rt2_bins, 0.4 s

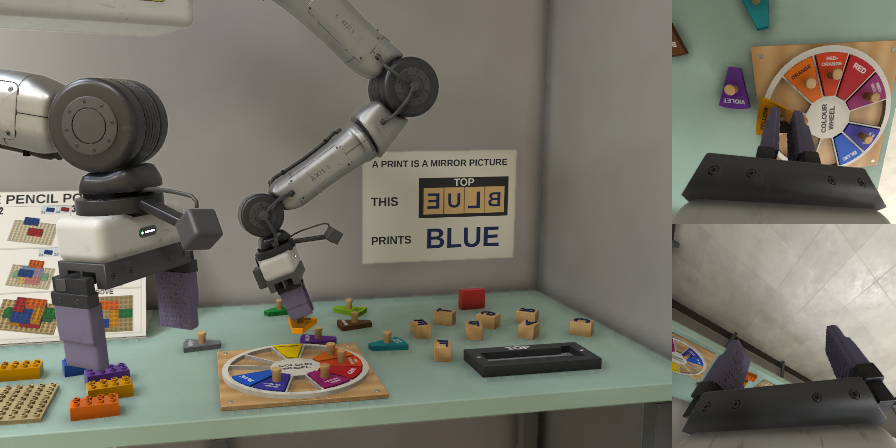R 550 -104 233, 2 6 -100, 45 -89 -5, 94. L 101 315 87, 22 30 -93, 81 -58 0, 13. Base. Camera 1134 -282 413, -83 54 -15, 54 84 -1

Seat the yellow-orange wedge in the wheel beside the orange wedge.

0 128 128 128 128 128 128 0 143 134 118 128 128 83 255 128 128 128
